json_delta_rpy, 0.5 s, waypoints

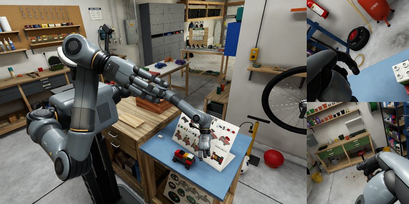R 537 12 1528, 33 75 -57, 91 -41 -1, 96, tips 17 -13 122, 29 106 123, 6 107 125, -18 107 121. L 562 390 939, 17 8 -98, -37 93 1, 36, tips 17 -11 112, 27 -82 114, 6 -44 75, -13 -40 67. Base. Camera 832 -306 1687, -61 65 -46, 75 66 -7

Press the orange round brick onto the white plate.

{"right": {"position": {"x": 0.0, "y": 0.4, "z": -0.3}, "thumb": {"thumb_x": -0.1, "thumb_y": 0.1, "thumb_z": 0.0}, "index": {"index_x": 0.0, "index_y": -0.1, "index_z": 0.0}, "middle": {"middle_x": 0.0, "middle_y": -0.1, "middle_z": 0.0}, "ring": {"ring_x": 0.0, "ring_y": -0.1, "ring_z": 0.0}}, "left": {"position": {"x": -5.5, "y": 86.9, "z": 129.1}, "rotation": {"roll": -0.4, "pitch": 0.8, "yaw": 8.5}, "grip": 0.25, "thumb": {"thumb_x": 0.0, "thumb_y": -7.7, "thumb_z": -4.6}, "index": {"index_x": -0.5, "index_y": 9.0, "index_z": -5.4}, "middle": {"middle_x": 0.0, "middle_y": 0.0, "middle_z": 0.8}, "ring": {"ring_x": 0.0, "ring_y": 0.0, "ring_z": 0.8}}}
